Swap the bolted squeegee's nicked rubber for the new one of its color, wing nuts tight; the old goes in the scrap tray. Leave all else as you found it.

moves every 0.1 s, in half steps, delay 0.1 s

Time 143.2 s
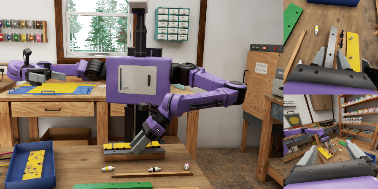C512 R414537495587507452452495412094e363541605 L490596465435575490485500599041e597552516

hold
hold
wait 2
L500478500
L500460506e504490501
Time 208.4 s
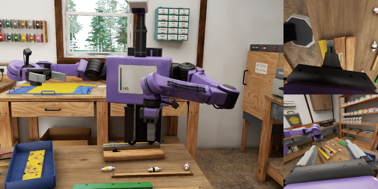C512 R415537495587507452452495412094e363541605 L508594486500600500472500404003e587554510

L500504500500658500500
L500504500500658500500
L500504500500658500500
L500504500500660500500e506474500
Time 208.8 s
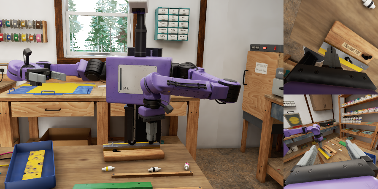C512 R415537495587507452452495412094e363541605 L508594486500600500408500461003e588548510

L500504500500660500500
L500504500500660500500
L500504500500658500500
L500504500500658500500
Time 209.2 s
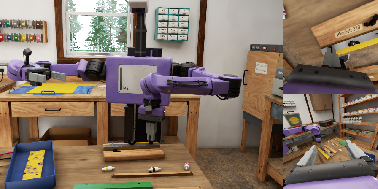C512 R415537495587507452452495412094e363541605 L508594486500600500412500547003e588543510

L500504500500658500500
L500504500500658500500e500478500
L500504500500658500500
L500504500500658500500
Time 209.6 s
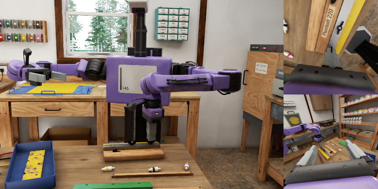C512 R415537495587507452452495412094e363541605 L508595486500600500481500598003e588537510

L500504500500660500500
L500502500500660500500
L500502500500658500500e499478501
L500500500500658500500
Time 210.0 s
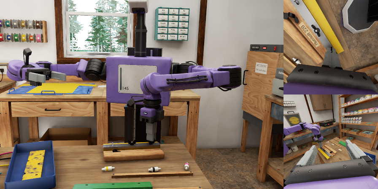C512 R414537495587507452452495412094e363541605 L508595486500600500564500577003e588533510

L500500500500658500500
L500500500500660500500
L500500500500652500500
L500498500500610500500e499486501
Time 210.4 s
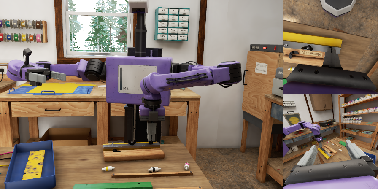C512 R414537495587507452452495412094e363541605 L508595486500600500600500499003e588529510

hold
L500498500500524500500
hold
hold
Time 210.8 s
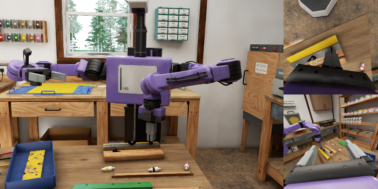C512 R414537495587507452452495412094e363541605 L508595486500600500588500453003e588527510

hold
hold
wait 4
L500496500500450500540
L500496500500400500500
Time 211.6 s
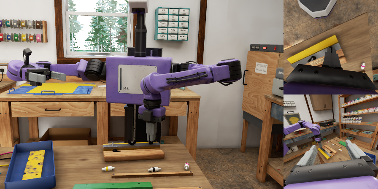C512 R414537495587507452452495412094e363541605 L508595486500600500588500453003e588527510

L500498500500360500500e504522498
L500500500500346500500
L500500500500342500500
L500500500500340500500
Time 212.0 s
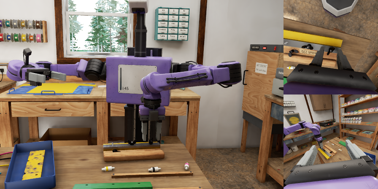C512 R414537495587507452452495412094e363541605 L508594486500600500597500525043e588530510

L500502500500340500500e500530497
L500500500500340500500
L500500500500340500500
L500500500500340500500
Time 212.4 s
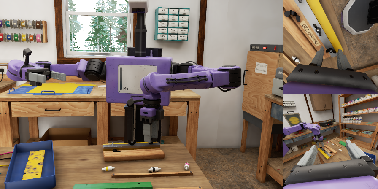C512 R414537495587507452452495412094e363541605 L508594486500600500541500591043e588534510

L501500501500340500500
L501500501500340500500e501530499
L500500500500340500500
L500502500500340500500
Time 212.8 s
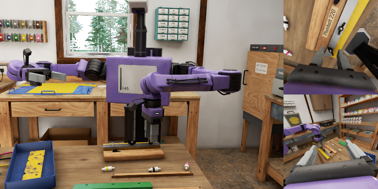C512 R414537495587507452452495412094e363541605 L508594486500600500454500589043e588538509

L500500500500340500500
L500500500500340500500e499534501
L500500500500340500500
L500500500501340499500
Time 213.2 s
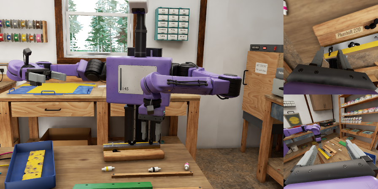C512 R414537495587507452452495412094e363541605 L508594486500600500402500520043e588543510

L500500500501340499500
L500500500500340497500e493540502
L500500500499340499500
L501502501499340499500
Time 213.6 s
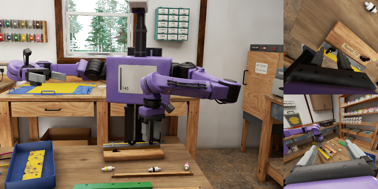C512 R414537495587507452452495412094e363541605 L508594486500600501423500436043e588549510

L501500501500340500500
L501500501500340500500
L500500500500340500500
L500500500500340500500
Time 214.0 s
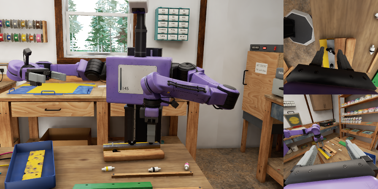C512 R414537495587507452452495412094e363541605 L508594486500600500503500400043e587555511

L500500500500340500500
L500500500500348500500e480550509
L500500500500390500500
hold
